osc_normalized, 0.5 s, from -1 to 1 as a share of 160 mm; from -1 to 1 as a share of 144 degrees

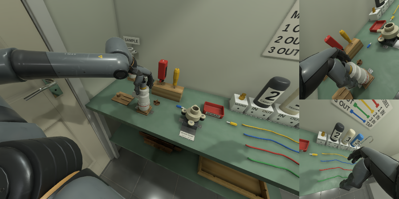R 480 -267 233, 0 0 -100, 87 -49 0, 74, tips 17 1 123, 28 92 125, 6 92 124, -13 40 67. L 506 288 153, -2 1 -100, -97 23 2, 62, tips 17 -7 124, 27 -86 125, 6 -86 125, -13 -40 66. Base. Camera 123 41 483, 66 36 -66, 49 -87 0

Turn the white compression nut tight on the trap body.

[0.000, 0.000, 0.000, 0.000, 0.000, 0.000, -0.54, 0.000, 0.000, 0.000, 0.000, 0.000, 0.000, 0.000, 0.000, 0.000, 0.000, 0.000, 0.000, 0.000, 0.010, 0.006, 0.004, -0.004, 0.405, -0.30, 0.000, 0.000, 0.000, 0.000, 0.000, 0.000, 0.000, 0.000, 0.000, 0.000, 0.000, 0.000, 0.000, 0.000, 0.000]
